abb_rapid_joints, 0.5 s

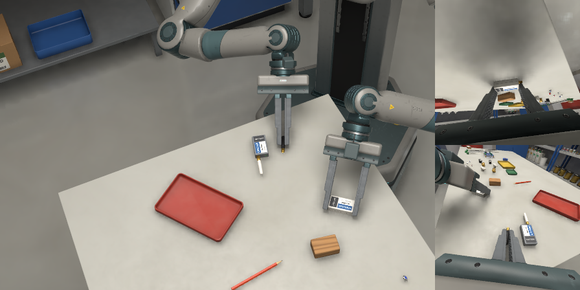R joints 53 17 -73 127 -164 92 61, 569 73 17, 68 35 -64, 45 -89 0, 8. L joints 43 43 -49 122 16 -92 65, 684 286 18, 75 17 -64, -22 97 0, 59. Torso joints 633. Camera 1547 571 1524, -48 -34 -81, -50 86 -7
T_ROB_R: MoveAbsJ [53.1,16.7,-73.1,127.0,-164.2,92.3,60.8], vmax, fine, tool0;
T_ROB_R: g_MoveTo 7.5;
T_ROB_L: MoveAbsJ [43.2,42.6,-48.9,122.1,15.7,-92.2,65.1], vmax, fine, tool0;
T_ROB_L: g_MoveTo 59.0;
Set_torso [632.5];

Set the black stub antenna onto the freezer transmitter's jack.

T_ROB_R: MoveAbsJ [59.2,17.5,-72.5,128.3,-158.2,93.1,53.6], vmax, fine, tool0;
T_ROB_R: g_MoveTo 0.4;
T_ROB_L: MoveAbsJ [47.8,42.1,-51.8,124.6,15.4,-96.0,58.2], vmax, fine, tool0;
T_ROB_L: g_MoveTo 49.0;
